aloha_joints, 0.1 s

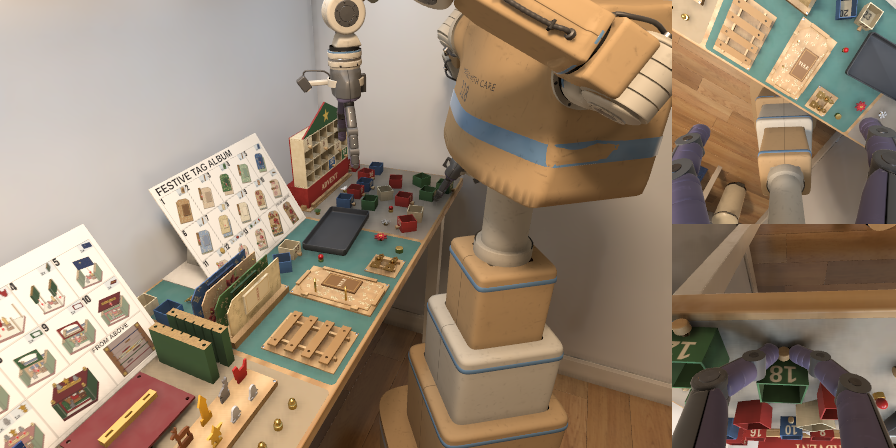R joints -46 64 -70 111 67 -35 -12, -17 -464 17, 32 -27 -91, 63 77 -1, 8, tips 0 -12 147, 0 12 147. L joints 123 -14 -101 75 -80 36 -92, 347 -11 380, 0 0 -100, 0 -100 0, 126, tips 0 75 146, 0 -74 147. Torso joints 625. Base. Camera 473 807 679, -10 -86 -49, -99 14 -5
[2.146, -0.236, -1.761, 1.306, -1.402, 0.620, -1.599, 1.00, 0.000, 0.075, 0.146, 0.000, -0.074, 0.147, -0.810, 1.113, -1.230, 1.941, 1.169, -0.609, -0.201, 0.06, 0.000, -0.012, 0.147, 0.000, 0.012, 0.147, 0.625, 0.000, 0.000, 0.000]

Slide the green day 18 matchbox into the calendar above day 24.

[2.146, -0.235, -1.760, 1.308, -1.402, 0.620, -1.599, 1.00, 0.000, 0.075, 0.146, 0.000, -0.074, 0.147, -0.827, 1.129, -1.232, 1.977, 1.199, -0.609, -0.226, 0.00, 0.000, -0.005, 0.143, 0.000, 0.001, 0.143, 0.625, 0.000, 0.000, 0.000]
